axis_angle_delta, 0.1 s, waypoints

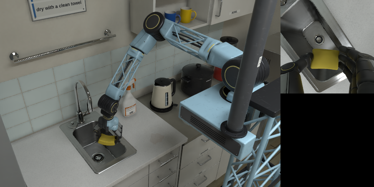R 622 322 984, 21 -6 -98, -61 -78 -8, 79, tips 0 -56 176, 30 43 178, 0 47 179, -30 47 179. Camera -418 879 2040, 67 -51 -55, -61 -80 0

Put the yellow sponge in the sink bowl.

position: 1.4 4.3 0.2; rotation: 0.22 0.01 -0.98 11.1; gripper: 6.4; thumb: 0.0 0.4 0.0; index: 0.0 0.0 0.0; middle: 0.0 -0.3 0.0; ring: 0.0 -0.2 0.0
